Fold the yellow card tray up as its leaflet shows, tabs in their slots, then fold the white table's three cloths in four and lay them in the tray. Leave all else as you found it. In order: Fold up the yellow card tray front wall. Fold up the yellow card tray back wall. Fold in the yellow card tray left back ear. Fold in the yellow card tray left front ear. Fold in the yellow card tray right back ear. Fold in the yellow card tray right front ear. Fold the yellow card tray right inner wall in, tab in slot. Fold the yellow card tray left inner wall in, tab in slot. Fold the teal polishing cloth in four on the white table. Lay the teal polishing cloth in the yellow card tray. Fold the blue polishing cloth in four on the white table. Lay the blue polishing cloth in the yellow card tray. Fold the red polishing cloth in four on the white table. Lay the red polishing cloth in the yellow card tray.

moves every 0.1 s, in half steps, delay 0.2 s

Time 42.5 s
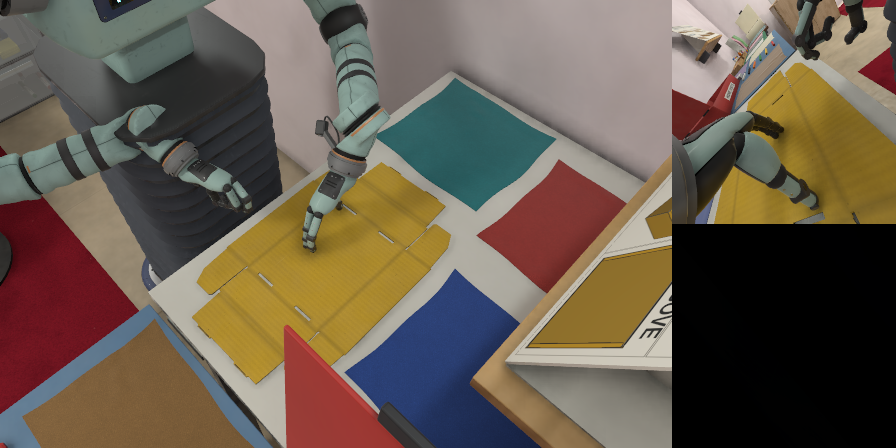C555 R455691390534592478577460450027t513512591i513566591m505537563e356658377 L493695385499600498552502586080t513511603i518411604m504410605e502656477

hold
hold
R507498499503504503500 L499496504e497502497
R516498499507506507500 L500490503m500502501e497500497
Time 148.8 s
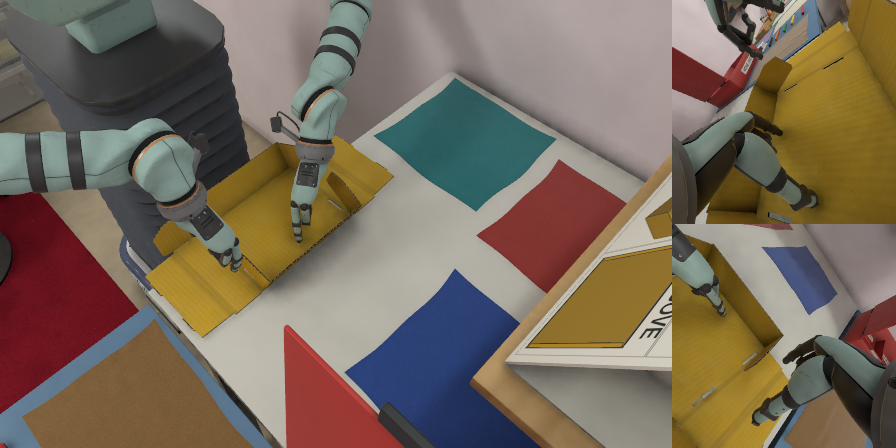C555 R454673358475595519576531443049t513496605i513578606m505537562e377603345 L485695390499600499516501599058t513510602i513414604m505463563e505631482

R453512538486488474500t500504494
R451512539488488473500t500511499i500492500m500500499
R453514540486488474500t501521499i501482498m500500497
R453514540486488474500t500501496i500497494m500500499e436528512
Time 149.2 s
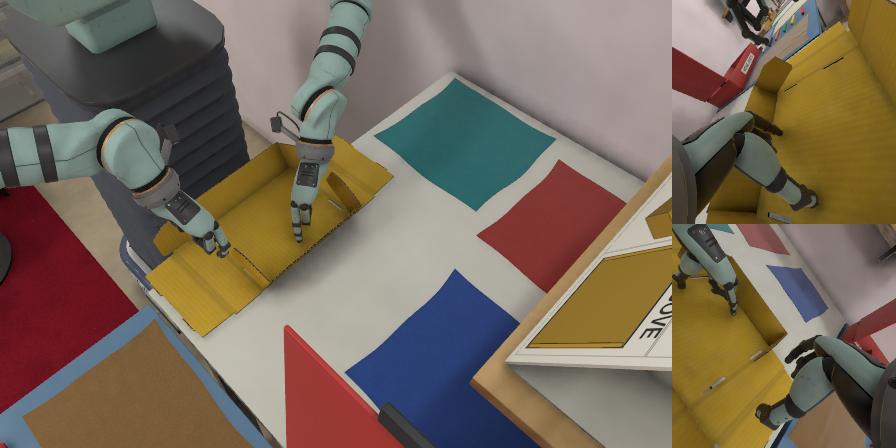C555 R447674363490599509584513447042t513501601i513575599m505537563e367605344 L485695390500600499516501599058t513510602i513414604m505463563e505631482

R454514539486488474500t500496494m500500501e435528516
R454514539485488473500t499492494i499506494e432534522
R453516538486488472500t499499494i499501496e430534526
R451516539486488472500t500503495i500497498e432532530
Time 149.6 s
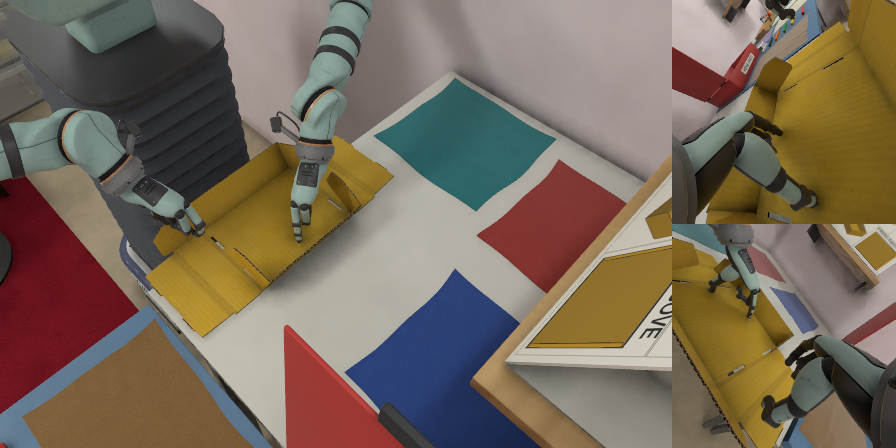C555 R437677371510600498589491455033t513507597i513569594m505537562e352611346 L485695390499600499516501599058t513510602i513414604m505463563e505631482

R453516538485488473500t500504495
R457514536488488476500t500504498
R473510524492492486500t500505500i501495499m500500499
Rt500501500i500499500m500500499
